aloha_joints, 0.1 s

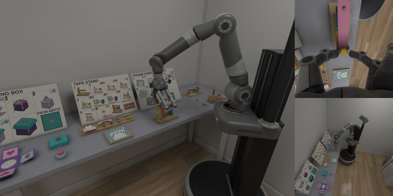R joints -19 17 -23 110 -6 70 -163, 520 24 132, -8 10 -99, -68 72 13, 27, tips 0 -26 157, 30 124 157, 0 24 160, -30 124 157. Torso joints 658. Base. Camera 370 975 583, 22 -89 -39, -97 -23 -1
[-0.335, 0.291, -0.395, 1.927, -0.104, 1.230, -2.847, 0.18, 0.000, -0.026, 0.157, 0.030, 0.124, 0.157, 0.000, 0.024, 0.160, -0.030, 0.124, 0.157, 0.658, 0.000, 0.000, 0.000]

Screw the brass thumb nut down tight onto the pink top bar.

[-0.335, 0.293, -0.393, 1.925, -0.106, 1.232, -2.853, 0.18, 0.000, -0.026, 0.157, 0.030, 0.125, 0.157, 0.000, 0.024, 0.160, -0.030, 0.124, 0.157, 0.658, 0.000, 0.000, 0.000]
